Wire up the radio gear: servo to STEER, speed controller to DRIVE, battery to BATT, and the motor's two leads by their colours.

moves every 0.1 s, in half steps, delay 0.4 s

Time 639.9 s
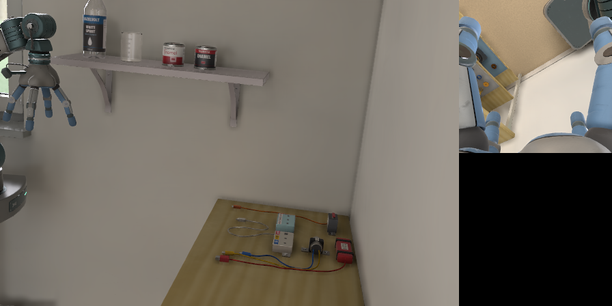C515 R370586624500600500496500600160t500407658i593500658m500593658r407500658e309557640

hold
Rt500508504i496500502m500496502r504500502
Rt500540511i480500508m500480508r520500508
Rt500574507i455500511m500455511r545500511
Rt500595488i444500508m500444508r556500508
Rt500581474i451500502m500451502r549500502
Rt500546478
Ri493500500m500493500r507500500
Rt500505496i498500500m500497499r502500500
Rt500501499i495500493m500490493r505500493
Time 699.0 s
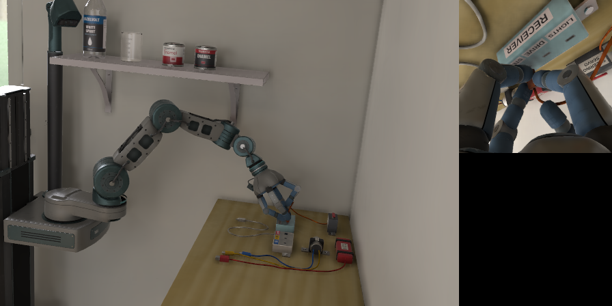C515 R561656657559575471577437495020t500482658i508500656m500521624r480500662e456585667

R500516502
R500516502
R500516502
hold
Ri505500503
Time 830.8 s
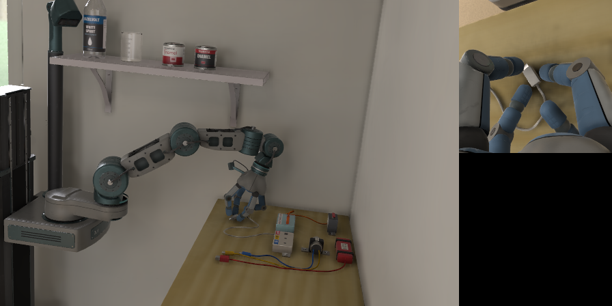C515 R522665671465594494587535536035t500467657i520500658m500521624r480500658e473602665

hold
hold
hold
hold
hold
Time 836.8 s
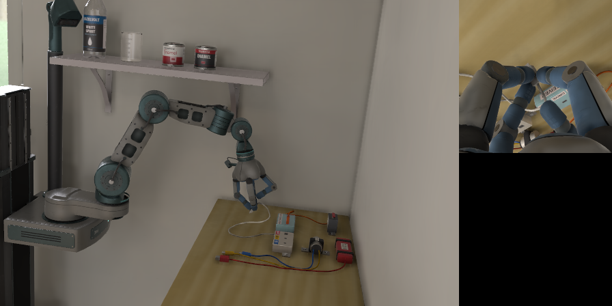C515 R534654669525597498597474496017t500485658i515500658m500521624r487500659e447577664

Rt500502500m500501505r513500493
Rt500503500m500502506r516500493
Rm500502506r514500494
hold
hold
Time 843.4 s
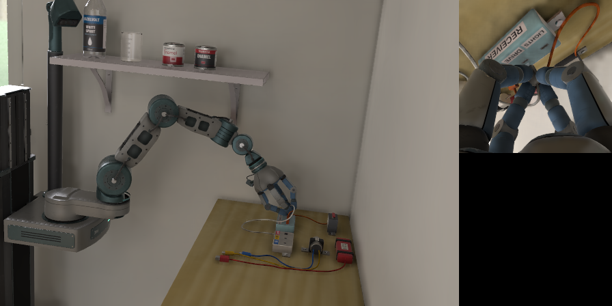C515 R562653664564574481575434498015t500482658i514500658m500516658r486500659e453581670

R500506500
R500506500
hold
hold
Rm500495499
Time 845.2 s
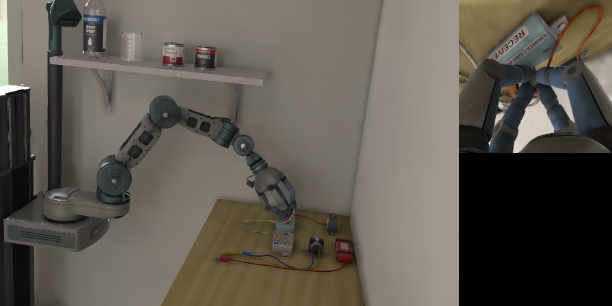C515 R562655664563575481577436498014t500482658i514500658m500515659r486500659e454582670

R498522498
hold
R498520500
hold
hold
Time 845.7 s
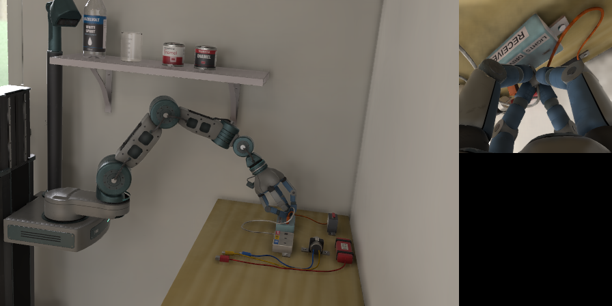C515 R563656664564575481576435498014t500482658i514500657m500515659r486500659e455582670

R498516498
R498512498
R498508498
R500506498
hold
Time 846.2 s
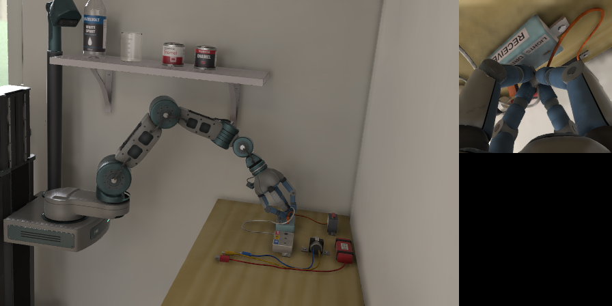C515 R563656664564575481576435498014t500482658i514500657m500515659r487500659e455582670

hold
R500510500
R500514500
R500518500
R498522500
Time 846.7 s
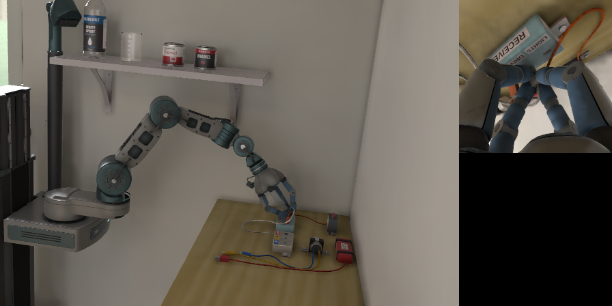C515 R562655664563575481577436498014t500482658i514500658m500515659r487500659e455582670

R498526500
R498528500
Rm500494498
Rm500490496
Rm500487494
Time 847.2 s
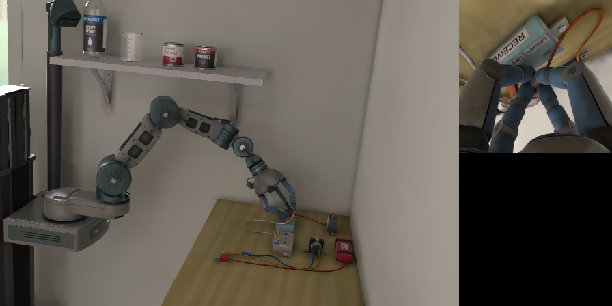C515 R563656664564575481576435498014t500482658i514500657m500515659r487500659e455582670

Rm500485493
Rm500484493
R498522498m500484492
R498516498
R498512498
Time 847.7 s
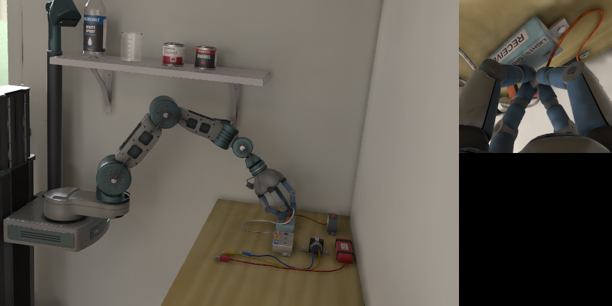C515 R563656664564574481575434498013t500482658i514500657m500514659r487500659e455582670

R498508498
R498506498
R500504498
R500504498
hold
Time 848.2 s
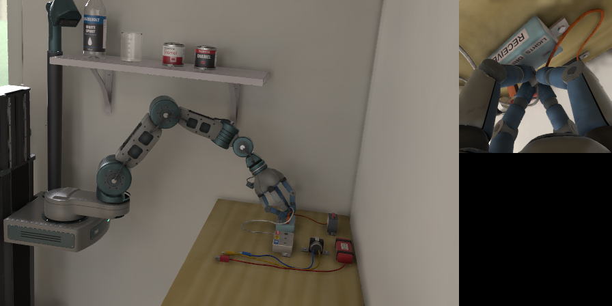C515 R562656664563575481576435498012t500482658i514500658m500513659r487500659e455582670

hold
R500502498
R500500498
hold
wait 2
Rt500498500i503500500m500508500r495500499
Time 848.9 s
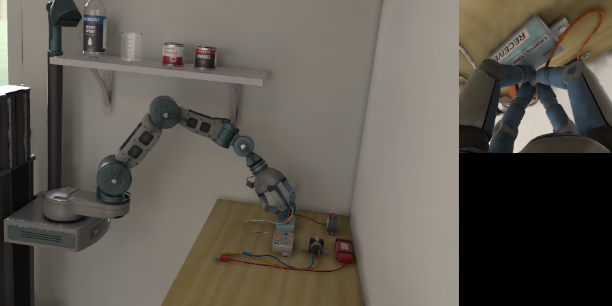C515 R562655664563576481577436498012t500482658i515500658m500513658r487500659e455582670

Ri505500500r492500500
Ri506500500m500508500r492500500
Ri504500500m500509500r497500499
Ri499500500m500505500r502500499
Rm500502500r506500498
Rr504500499
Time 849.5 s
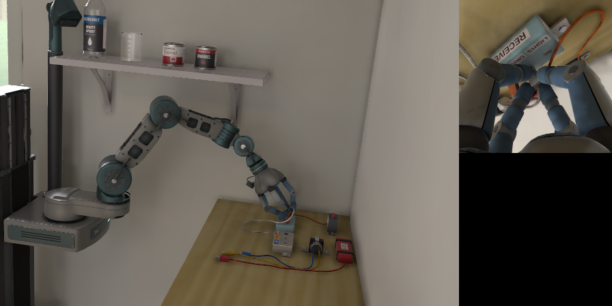C515 R562655664562576481577436498019t500480658i518500658m500519658r482500658e455582670

Rr502500500
Rm500500499
hold
hold
R502492500509502513500
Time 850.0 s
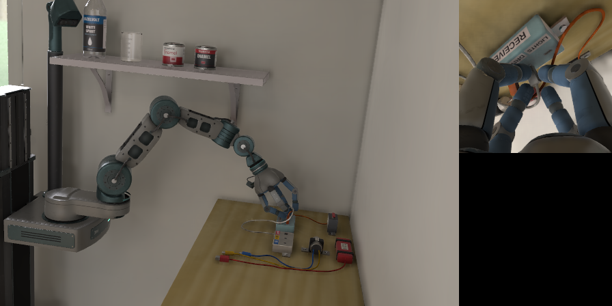C515 R562655664562576481577436498025t500480658i518500658m500524658r484500657e455582670

R504482500519504524500
R506480497523504530500
R504484496523504528500
R502490496514502519500
hold
R498500502502500500500
R500500500
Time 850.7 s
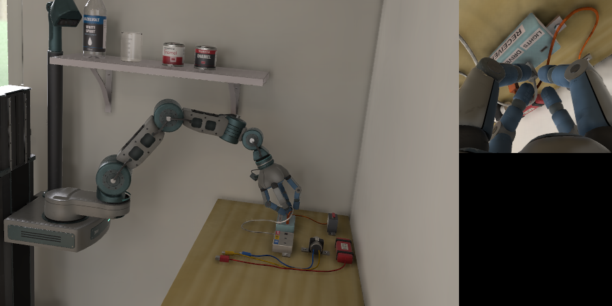C515 R563652664548587490586451489025t500480658i518500658m500524657r484500657e461587667

hold
Rt500498500i492500500r506500500
hold
hold
hold
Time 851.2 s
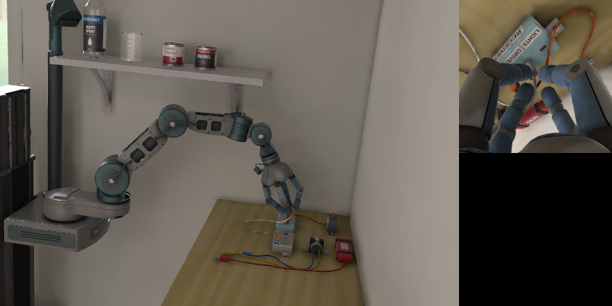C515 R562652664544590493589456486025t500480658i518500658m500524657r484500657e462588666

hold
hold
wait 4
R498504500
R498508502
R498512500
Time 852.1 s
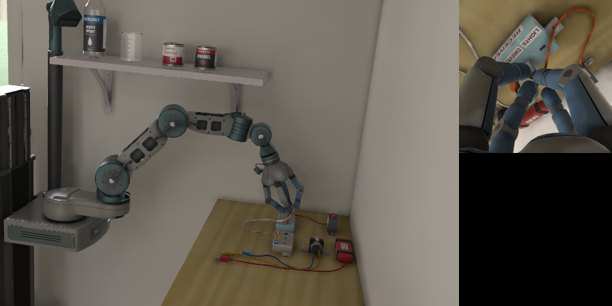C515 R563652664544590493589456486027t500478658i511500658m500524657r489500658e462588666

R500514498
R500518496i499500500
R501526494r502500500
R499534494i498500500r503500500
R499540494r504500500
R499542494
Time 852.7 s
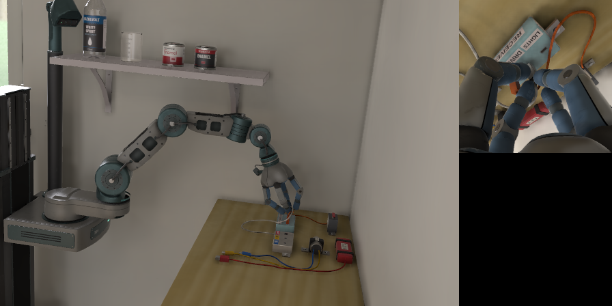C515 R562653664544589494588455486027t500478658i510500657m500524657r490500658e462587666

R499548494i497500500r504500499
R499550494
hold
hold
hold
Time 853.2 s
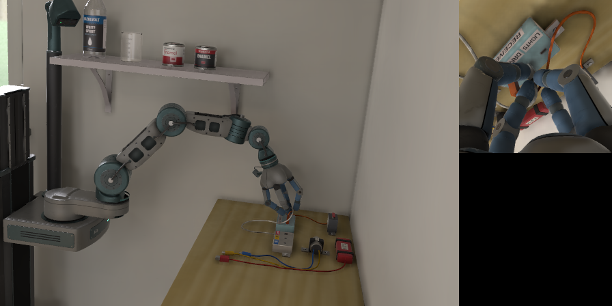C515 R563654664547588494587453486027t500478658i510500657m500524657r490500658e462587666

Ri500500501r501500499
R499550494i501500501r503500497
R499548494i504500502
Ri506500504r508500495
Rr511500494
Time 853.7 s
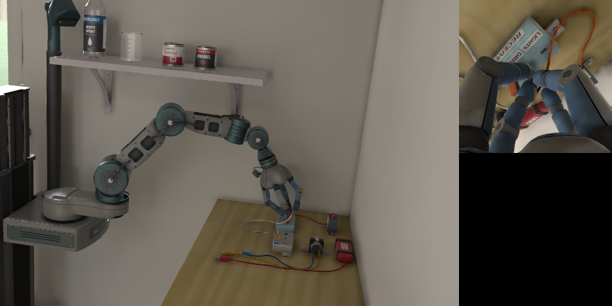C515 R562654664547588494587453486027t500478658i508500657m500524657r489500659e461587665

Ri504500504r514500494
hold
R499546492
hold
R499538494
R500528496
R500518498
R500510500
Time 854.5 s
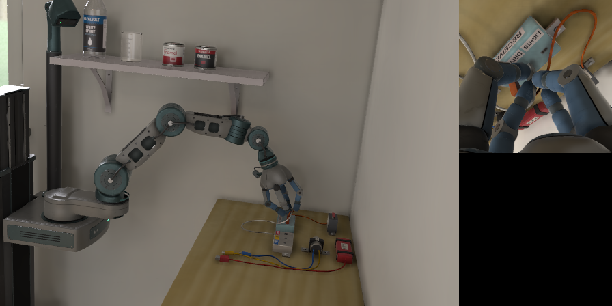C515 R563654664547588494587453486027t500478658i508500656m500524657r489500658e462587665

R502506502i502500502r503500499
R502504502i503500502r504500498
Ri504500502r505500497
Ri505500503r507500496
R500506502i506500503r509500495
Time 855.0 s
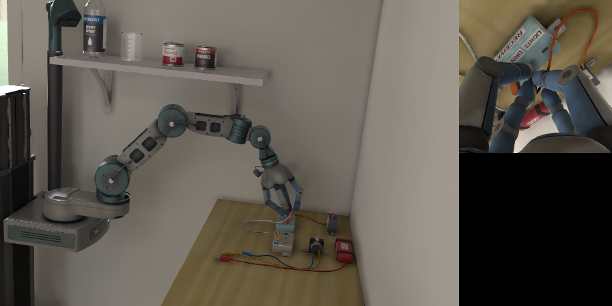C515 R563654664544589494588455486027t500478658i508500657m500524657r489500658e462588666

Ri507500503r510500494
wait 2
R500502504
hold
R502500504
Ri497500499r500500501
Ri495500498
Ri493500497r498500502
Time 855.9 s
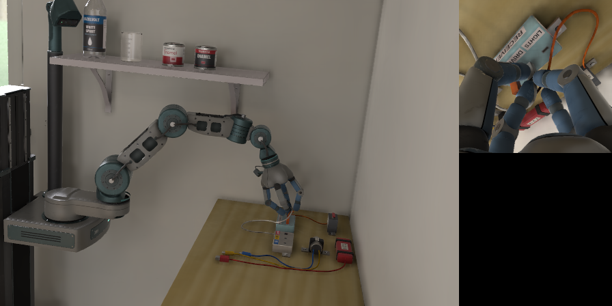C515 R563654663544590493589456486027t500478658i511500658m500524657r490500657e462588666

R500502500i495500497m500503500r497500501
R500502498i508500500m500506500r492500501
Rr492500500
Ri508500500m500504500r492500500
Ri506500500r499500499
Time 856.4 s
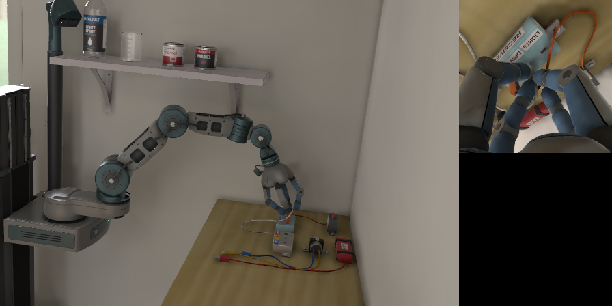C515 R563653664544590493589456486027t500478658i509500658m500524657r489500658e462588666

Rr502500499
hold
hold
hold
hold
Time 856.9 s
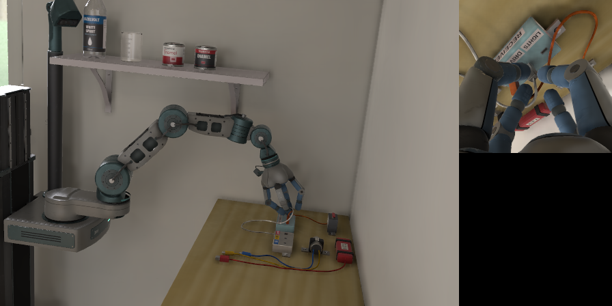C515 R563654664544590493589456486033t500478658i518500657m500530657r482500658e462588666

R500496498508500499500
R498494498516500498500
hold
R498498498506500499500
hold
R500500500
hold
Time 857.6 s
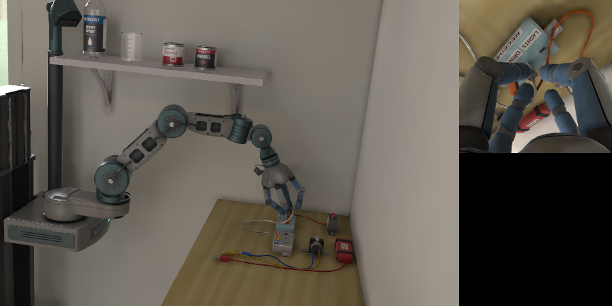C515 R562653663544590499588456483033t500478658i520500657m500531657r484500658e462587663

hold
R502500502
hold
R502502498
hold
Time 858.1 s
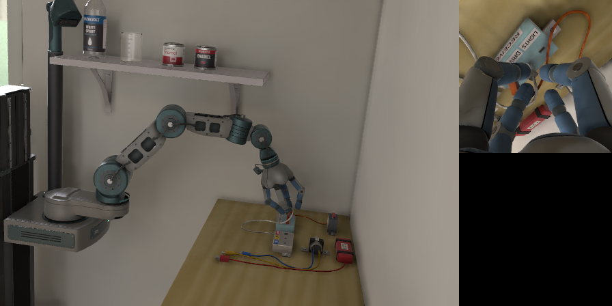C515 R562653664544590500588456482033t500478658i520500657m500531657r484500658e462587662

R500500498
hold
Ri492500500r507500500
hold
Ri492500500
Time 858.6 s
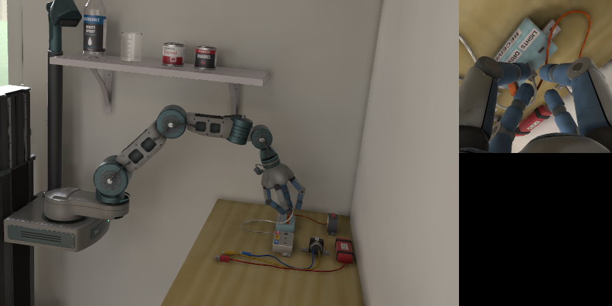C515 R563653664544590500588456483033t500478658i520500657m500531657r484500658e462588662

Ri495500500
hold
Ri498500500
hold
hold
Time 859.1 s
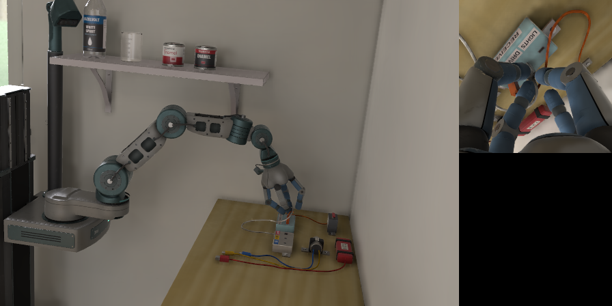C515 R563653664544590500588456482033t500478658i511500658m500531657r489500658e462588662

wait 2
R500504500
R500508500
R500512500
R500514498r502500499
R500518498
R500524498r502500499
R500532498i498500499
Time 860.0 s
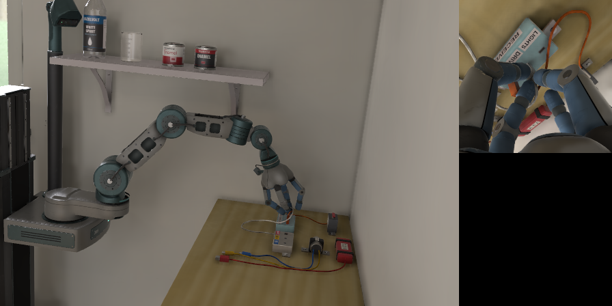C515 R563653664545589500588456482033t500478658i510500658m500531657r490500658e462588662

R500538498
R498546498r502500500
R500550498i497500500
R500552498i496500501r502500501
hold
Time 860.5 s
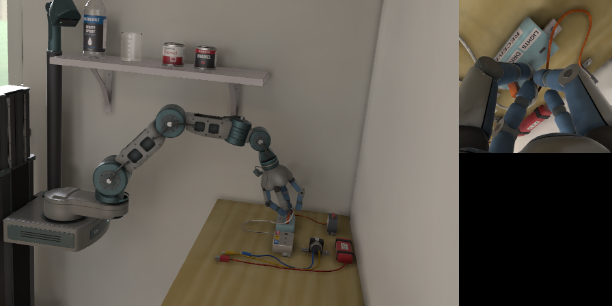C515 R563654663547588501587454483033t500478658i510500657m500531657r491500657e461587662

R498552498499500508500
hold
hold
R500540498
R500528500
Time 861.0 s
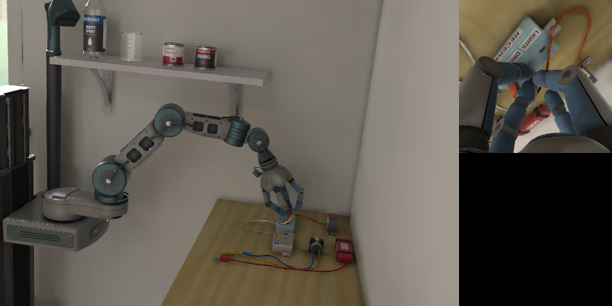C515 R563654663548588501586453482033t500478658i509500657m500531657r490500658e461587662

R502518500
R502508500
R502504500i502500499r502500498
R502502500i505500500r502500497
Ri508500500
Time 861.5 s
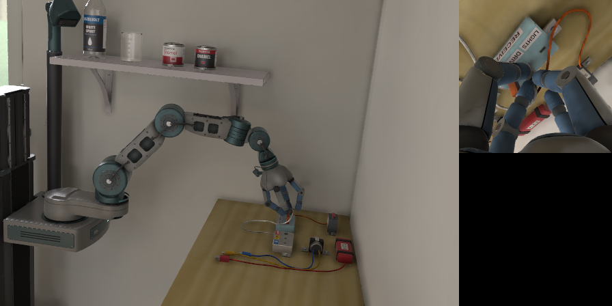C515 R563654663546589501587455483033t500478658i508500658m500531657r489500659e461587662

R500500500i503500500r504500496
Ri499500500r504500497
R500500502i496500500r505500498
R500500502r502500500
Ri497500499r501500501
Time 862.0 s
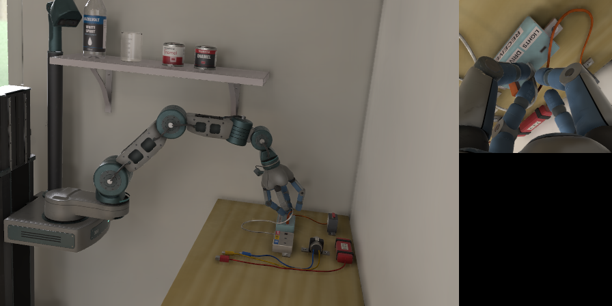C515 R563654663545590500588456483033t500478658i514500658m500531657r489500657e462588662

Ri507500500r493500500
Rr492500500
Rr492500500
Ri504500500r497500500
R500500498r501500500
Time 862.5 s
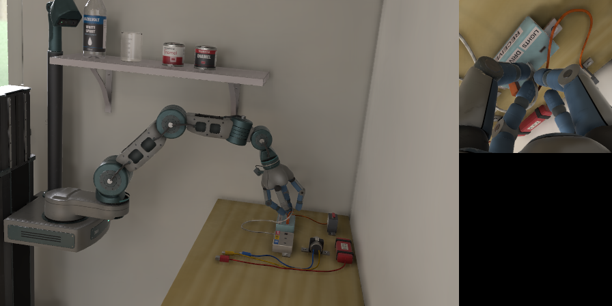C515 R563653663545589500588456483033t500478658i512500658m500531657r489500657e462588662

hold
hold
R500500498i501500500
hold
hold
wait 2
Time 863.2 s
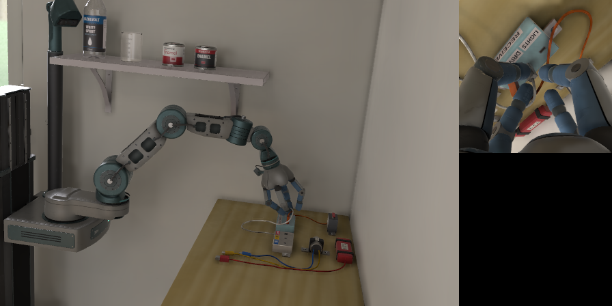C515 R563654663545589500588456483033t500478658i520500658m500531657r484500657e462588662

R490488497
R479474490
R459462470500500502500
R444460445501498506500
R438468426499498512500
R442478419500496518500
R445488417500496522500
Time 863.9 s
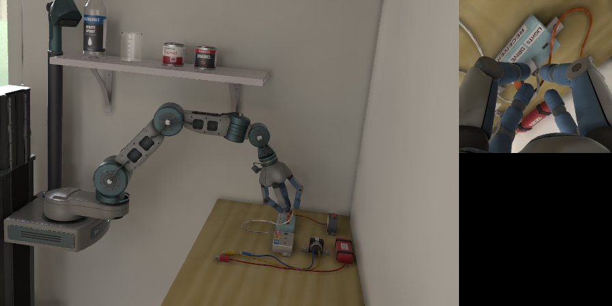C515 R558649661544590500588456483033t500478658i520500658m500531657r484500657e457584660

R445492411500496522500
R445496411500496522500
R445500411500496522500
R447504411500496520500
R449506411500496520500
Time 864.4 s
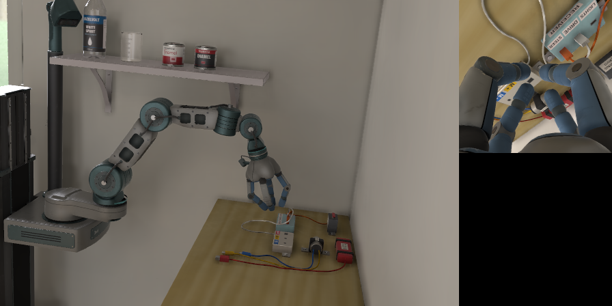C515 R543643639531595501594470485033t500478658i520500658m500531657r484500657e451581649

R449510411500496522500
R451512412500496522500
R449516411498498520500e510524457
R449518413498498520500e511522471
R454524418500496520500e511534449
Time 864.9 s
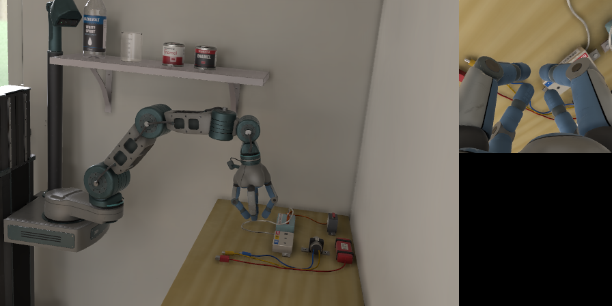C515 R528644616512599502599488489033t500478658i520500658m500531657r484500657e452585635

R460530422500496520500e511548429
R470534439500498516500
R483532470499498510500
R495518494
hold
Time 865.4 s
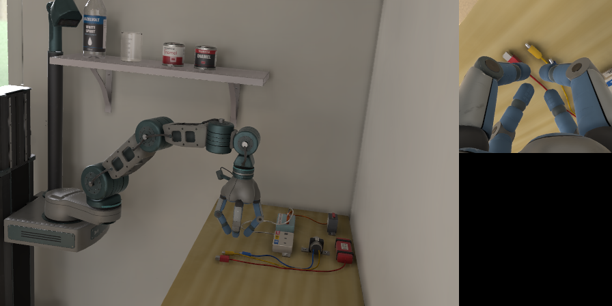C515 R515650593494600501600506492033t500478658i520500658m500531657r484500657e455593621

hold
R500500502
hold
hold
Rt500509501i499500491m500495490r499500492
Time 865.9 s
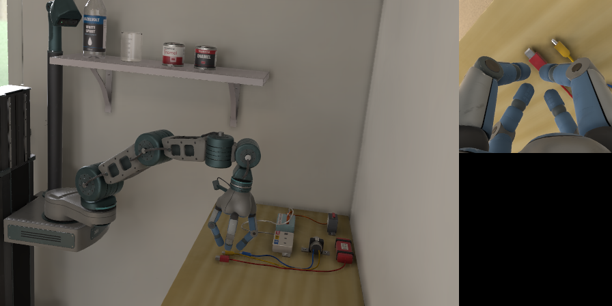C515 R513654589490599500599510493033t500478658i520500658m500531657r484500657e456598616

Rt500521500i497500467m500489471r496500469
Ri501500472m500491473r495500470
Rm500496481
Rt500505499i504500494m500502493r496500495
Ri503500497m500502496r498500497
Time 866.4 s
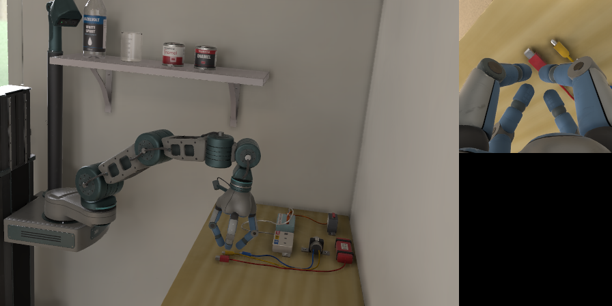C515 R513654589490599500599510493018t500487659i517500647m500524647r484500647e456598616

Ri501500496m500500496
Rr500500497
hold
Rt500491501i493500502m500500499r507500502
Rt500489501
